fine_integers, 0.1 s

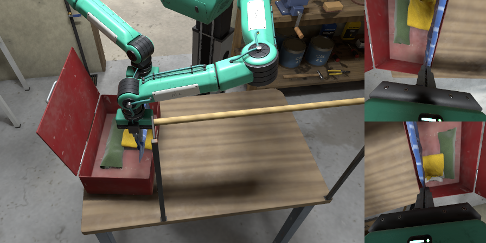R 496 90 240, 0 -1 -100, 57 -82 1, 2. L 659 201 235, 0 1 -100, -57 82 1, 2. Base. Camera 1088 704 1091, -51 -38 -77, -60 80 0
49582,9047,23997,29879,9425,20,200,65908,20074,23472,-9420,29953,146,204,0,0,0

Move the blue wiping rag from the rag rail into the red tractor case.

48956,9984,20303,29918,9347,106,0,65439,21131,19148,-9261,29899,48,143,-5,-2,-4
